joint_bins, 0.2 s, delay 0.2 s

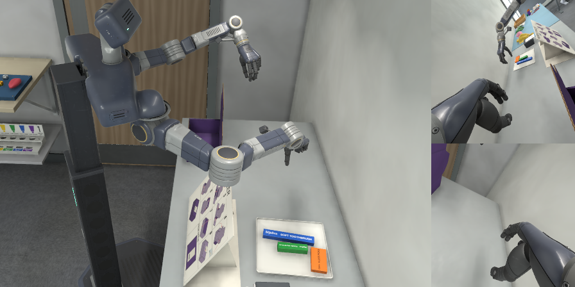R joints 61 90 -96 75 115 -43 -35, 600 -298 1049, 12 8 -99, 79 60 14, 68, tips 15 5 124, 23 89 126, 7 88 125, -10 40 66, -21 40 59. L joints 18 89 -49 28 98 -94 -79, 654 132 1166, 10 -17 -98, -1 98 -17, 29, tips 15 -25 124, 24 -69 125, 7 -69 125, -10 -40 66, -22 -40 59. Torso joints 651. Base. Camera -231 -1244 2001, 38 71 -60, 90 -44 4

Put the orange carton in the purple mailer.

137 127 114 125 121 142 146 182 128 128 128 128 128 128 128 128 128 128 128 128 128 128 128 128 129 128 127 128 128 128 77 128 128 128 128 128 128 128 128 128 128 128 128 128 128 128 127 128 128 128
